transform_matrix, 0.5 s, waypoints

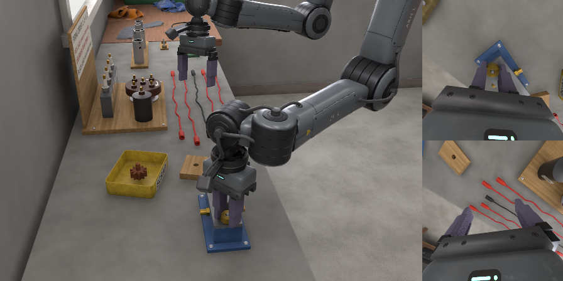R 459 -46 1030, 2 15 -99, 80 -60 -7, 94. L 370 417 922, 0 0 -100, 77 -63 0, 27. Base. Camera 385 1055 1465, 3 -87 -50, -100 -3 0
right matrix: 0.601 0.799 0.024 0.459 0.788 -0.597 0.149 -0.046 0.133 -0.071 -0.989 1.030; gripper: 0.094
left matrix: 0.632 0.775 0.002 0.370 0.775 -0.632 0.001 0.417 0.002 0.001 -1.000 0.922; gripper: 0.027
base: 0.000 0.000 0.000

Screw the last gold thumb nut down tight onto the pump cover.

left matrix: 0.653 0.757 0.002 0.370 0.757 -0.653 0.001 0.417 0.002 0.001 -1.000 0.924; gripper: 0.042
